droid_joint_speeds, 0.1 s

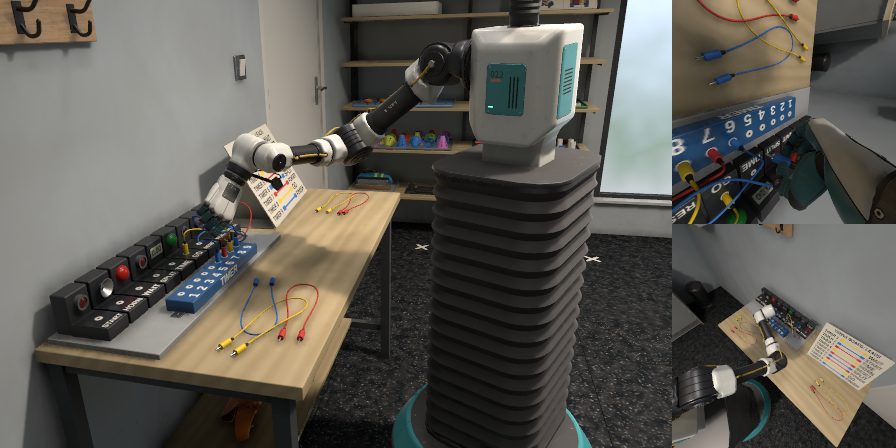R joints 7 50 93 39 -57 -60, 490 -560 861, 29 -66 -69, 67 66 -34, 1, tips 18 35 106, 20 57 108, 7 45 63, -10 44 55, -22 43 50. Torso joints 336. Base. Camera 1222 473 1307, -72 -61 -34, -64 77 -3

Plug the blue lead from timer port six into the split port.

[0.01, -0.01, -0.01, 0.00, 0.00, -0.01, 1.00, 0.000, 0.000, 0.000, 0.000, 0.000, 0.000, 0.000, 0.000, 0.000, 0.000, 0.000, 0.000, 0.000, 0.000, 0.000, 0.000, 0.241, 0.134, -0.42]
